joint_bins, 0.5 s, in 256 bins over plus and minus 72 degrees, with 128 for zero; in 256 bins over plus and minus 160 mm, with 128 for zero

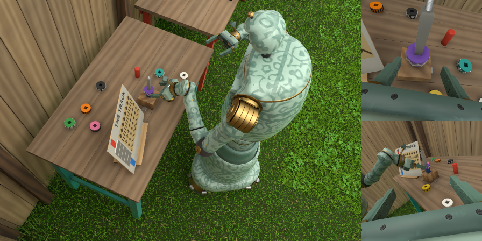R joints -28 18 32 123 -91 86 -99, 309 -271 935, 55 83 -9, 82 -55 -13, 110. L joints 20 10 -44 113 11 -90 -114, 497 57 853, 76 -8 -64, -12 -99 -1, 80. Torso joints 316. Base. Camera 154 873 2171, 11 -47 -88, -92 -38 9

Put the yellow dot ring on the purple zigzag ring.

128 128 128 128 128 128 128 255 123 145 112 132 130 155 113 184 128 128 128 128
